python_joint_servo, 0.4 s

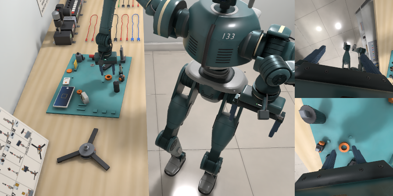R joints 31 116 -91 119 -96 30 -30, 139 -521 52, 0 0 -100, 60 -80 0, 50. L joints 129 57 -107 112 -65 98 -127, 387 253 372, 0 0 -100, 0 -100 0, 110. Torso joints 395. Base. Camera 1003 269 1025, -59 -37 -71, -53 85 0
right.servo_j([0.532, 2.022, -1.585, 2.075, -1.672, 0.525, -0.531])
right.gripper.move(0.050)
left.servo_j([2.257, 1.000, -1.868, 1.956, -1.129, 1.705, -2.209])
left.gripper.move(0.110)
torso.move(0.395)
base.move(0.000, 0.000, 0.000)

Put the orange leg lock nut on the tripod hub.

right.servo_j([0.529, 1.995, -1.603, 2.047, -1.657, 0.501, -0.551])
